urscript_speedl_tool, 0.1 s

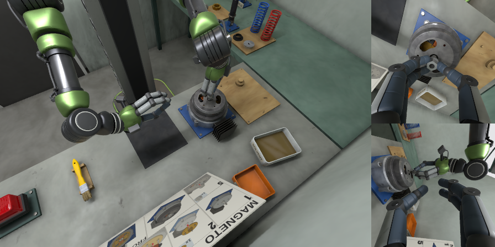R -58 461 334, 86 -4 51, -1 -100 -7, 20, tips 0 -19 145, 12 18 147, -12 19 147. L 102 525 428, -3 100 -6, 57 7 82, 10, tips 0 14 144, 12 -14 146, -12 -13 146. Base. Camera 665, 1 87 49, 100 -1 0

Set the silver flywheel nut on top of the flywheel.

speedl(in_tool([0.000, 0.000, 0.000, 0.00, 0.00, 0.00]), a=5) # right
rq_move(215) # right
set_thumb([0.000, 0.000, 0.000]) # right
set_index([0.000, 0.000, 0.000]) # right
set_middle([0.000, 0.000, 0.000]) # right
speedl(in_tool([-0.002, 0.002, 0.013, 0.03, -0.03, -0.04]), a=5) # left
rq_move(255) # left
set_thumb([0.000, 0.000, 0.000]) # left
set_index([0.000, 0.000, 0.000]) # left
set_middle([0.000, 0.000, 0.000]) # left
set_base([0.000, 0.000, 0.00])
